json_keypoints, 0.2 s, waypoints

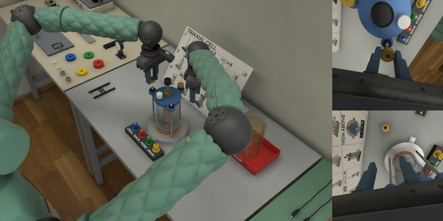R 849 51 194, 0 -1 -100, -90 -43 1, 48. L 732 181 265, -1 0 -100, -100 -8 1, 27. Base. Camera 82 -666 1151, 46 54 -71, 76 -65 -1
{"right": {"points": [849.1, 52.2, 314.3, 879.2, 66.0, 194.1, 818.1, 36.7, 194.5]}, "left": {"points": [733.1, 180.9, 385.1, 708.9, 179.2, 265.3, 755.3, 183.0, 264.9]}, "base": [0.0, 0.0, 0.000]}

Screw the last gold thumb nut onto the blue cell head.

{"right": {"points": [858.0, 26.7, 268.1, 886.3, 44.6, 148.0, 829.5, 7.5, 148.3]}, "left": {"points": [732.1, 181.8, 370.2, 713.7, 179.5, 250.2, 750.6, 182.6, 250.2]}}
